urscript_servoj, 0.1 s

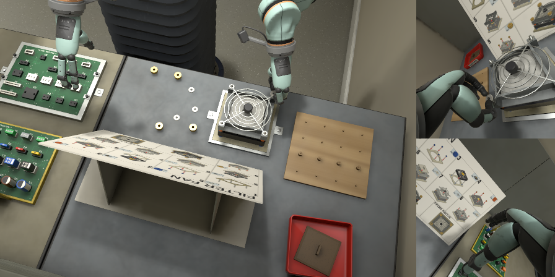R joints 122 25 -119 104 -126 59 -81, 462 16 244, 0 0 -100, 100 0 0, 81, tips 13 -10 103, 18 89 104, 3 90 105. L joints -14 58 -6 124 44 -83 85, 337 420 88, 0 0 -100, -88 -47 0, 5, tips 15 -26 90, 15 -50 91, 5 -37 57. Torso joints 374. Base. Camera 841 386 933, -38 -10 -92, -25 97 0
servoj([2.1220, 0.4395, -2.0745, 1.8164, -2.1943, 1.0284, -1.4116]) # right
rq_move(0) # right
set_thumb([0.013, -0.010, 0.103]) # right
set_index([0.018, 0.089, 0.104]) # right
set_middle([0.003, 0.090, 0.105]) # right
servoj([-0.2476, 1.0077, -0.1065, 2.1633, 0.7706, -1.4489, 1.4820]) # left
rq_move(241) # left
set_thumb([0.015, -0.026, 0.090]) # left
set_index([0.015, -0.050, 0.091]) # left
set_middle([0.005, -0.037, 0.057]) # left
set_torso([0.374])
set_base([0.000, 0.000, 0.0000])

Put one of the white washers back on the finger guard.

servoj([-0.2497, 1.0050, -0.1086, 2.1591, 0.7638, -1.4418, 1.4788]) # left
rq_move(244) # left
set_middle([0.005, -0.037, 0.058]) # left
set_base([0.000, 0.000, -0.0001])
